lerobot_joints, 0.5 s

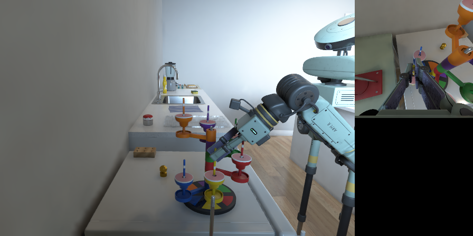R joints -80 87 50 71 86 87 24, 754 423 1052, 68 -20 -71, -25 -97 3, 4. Torso joints 603. Base. Camera 867 972 1292, -1 -97 -25, -100 1 0
{"j1.pos": -80.3, "j2.pos": 86.7, "j3.pos": 49.7, "j4.pos": 70.6, "j5.pos": 86.4, "j6.pos": 86.6, "j7.pos": 24.5, "grip.pos": 4, "t1.pos": 603.2, "forward.pos": 0.0, "left.pos": 0.0, "turn_left.pos": 0.0}

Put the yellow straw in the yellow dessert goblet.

{"j1.pos": -80.8, "j2.pos": 84.4, "j3.pos": 50.2, "j4.pos": 72.3, "j5.pos": 87.6, "j6.pos": 85.9, "j7.pos": 24.6, "grip.pos": 0, "t1.pos": 600.7, "forward.pos": 0.1, "left.pos": 0.2, "turn_left.pos": 0.0}
